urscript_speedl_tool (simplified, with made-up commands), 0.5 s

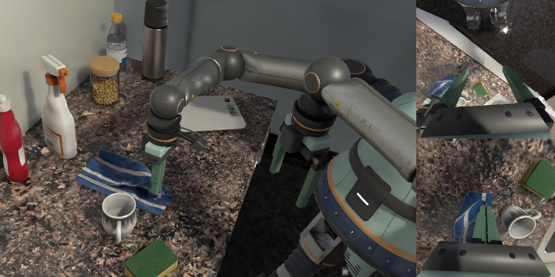R -26 710 661, -3 99 -11, -38 -11 -92, 2. L 221 536 540, 0 100 0, 43 0 -90, 80. Camera 1684, 8 64 77, 99 -13 0

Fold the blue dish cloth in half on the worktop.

right: speedl(in_tool([0.022, 0.007, 0.073, 0.00, 0.00, 0.00]), a=5)
right: rq_move(246)
left: speedl(in_tool([0.000, 0.000, 0.000, 0.00, 0.00, 0.00]), a=5)
left: rq_move(0)
